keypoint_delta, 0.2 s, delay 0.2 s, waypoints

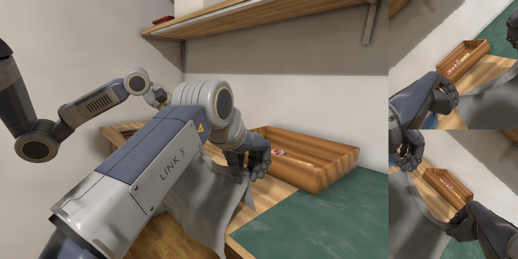R 107 216 420, 15 97 19, 65 -24 72, 0, tips 15 35 126, 22 49 125, 4 51 126, -13 47 122, -28 49 109. L 3 196 609, 22 97 9, -89 24 -39, 0, tips 16 -41 122, 21 -54 124, 4 -54 124, -13 -51 122, -27 -53 109. Base. Camera 1070, 0 27 96, 100 -1 0

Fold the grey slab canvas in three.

R505500504t501521493i498492496m500494497r500500500l500501500 L506500504t501495498i500505498m500501500r500500500l500500500 B500500500
